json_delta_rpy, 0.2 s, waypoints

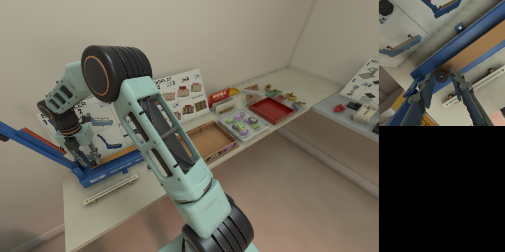R 549 237 110, 0 3 -100, -38 -93 -3, 36. Base. Camera -9 91 673, 62 -40 -68, -54 -84 0

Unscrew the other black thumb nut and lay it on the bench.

{"arm": {"position": {"x": 1.0, "y": -0.6, "z": -4.0}, "rotation": {"roll": 0.2, "pitch": -0.3, "yaw": 0.3}, "grip": 0.00}, "base": {"forward": -0.1, "left": -0.1, "turn_left": 0.0}}
